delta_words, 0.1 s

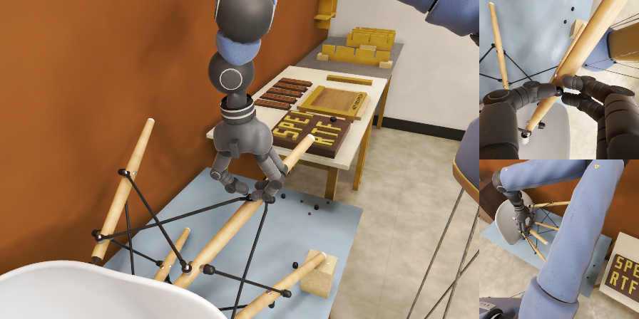R 23 455 624, 14 99 6, 94 -12 -31, 8, tips 0 -16 158, 15 14 160, -15 15 160. Base. Camera 889, 0 51 86, 100 0 0

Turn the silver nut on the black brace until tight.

R left 4 ccw 26 open 1t500500500i500500500m500501500
